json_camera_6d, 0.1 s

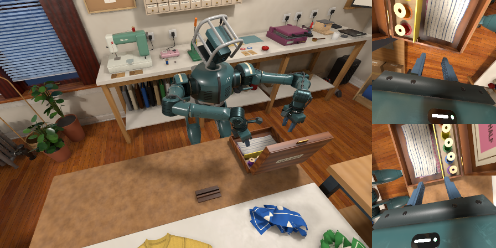R 303 82 895, 41 56 72, 23 70 -68, 50. L 569 16 978, 7 72 69, -25 -66 71, 40. Base. Camera 864, -6 -72 -69
{"right": {"position": [0.303, 0.082, 0.895], "rotation": [0.884, -0.440, -0.158, 0.226, 0.699, -0.679], "gripper": 0.050}, "left": {"position": [0.569, 0.016, 0.978], "rotation": [-0.966, 0.224, -0.131, -0.249, -0.659, 0.710], "gripper": 0.040}, "base": [0.000, 0.000, 0.000]}

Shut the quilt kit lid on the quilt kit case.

{"right": {"position": [0.292, 0.080, 0.872], "rotation": [0.819, -0.508, -0.267, 0.226, 0.714, -0.663], "gripper": 0.050}, "left": {"position": [0.585, 0.002, 0.981], "rotation": [-0.966, 0.224, -0.131, -0.250, -0.660, 0.708], "gripper": 0.040}, "base": [0.000, 0.000, 0.000]}
